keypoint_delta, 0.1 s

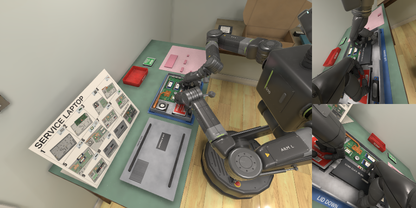R 179 682 704, -1 100 1, -94 -1 35, 35, tips 15 13 110, 15 83 113, 6 43 74, -10 40 66, -21 39 59. L 136 681 567, -1 100 1, 17 1 -99, 4, tips 18 -33 105, 19 -60 106, 7 -43 74, -10 -40 66, -21 -39 59. Base. Camera 697, -2 76 65, 100 3 0

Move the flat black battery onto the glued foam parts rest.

R502502499483501508515501495t503529494i505469488m500500497r500500497l500500498 L500510500501500502502500493t500492498i500506499m500500497r500500497l500500498 B500500500
